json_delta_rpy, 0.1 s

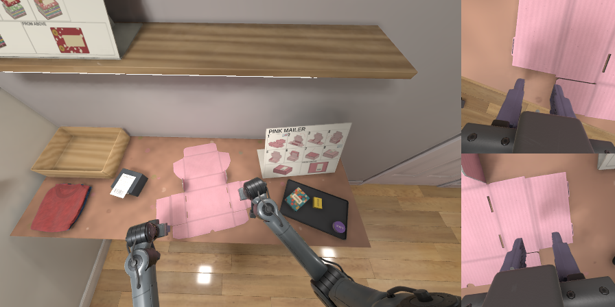R 408 -153 91, 17 -1 -99, -6 -100 0, 40. L 367 267 48, 15 -1 -99, -6 -100 0, 40. Base. Camera 223 -18 878, 47 -13 -87, -27 -96 0

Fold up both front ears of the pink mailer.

{"right": {"position": {"x": -18.5, "y": -6.3, "z": -12.6}, "rotation": {"roll": 0.4, "pitch": 0.7, "yaw": 0.0}, "grip": 0.42}, "left": {"position": {"x": -1.7, "y": 0.9, "z": -1.2}}}
